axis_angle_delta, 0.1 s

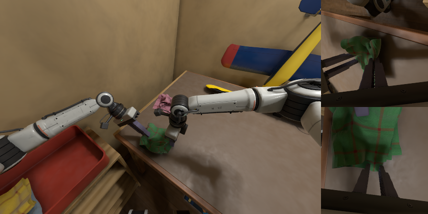R 417 -65 794, 1 0 -100, 88 -47 0, 24. L 441 71 822, -16 -62 -77, 19 74 -64, 3. Base. Head 0 45. Camera 151 0 1310, 71 0 -71, 0 -100 0

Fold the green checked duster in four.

right position: 0.0 -0.1 -0.4; rotation: -0.99 -0.02 -0.12 0.4; gripper: 1.4
left position: 0.1 0.0 0.0; gripper: 0.0
head: 0.1 0.0
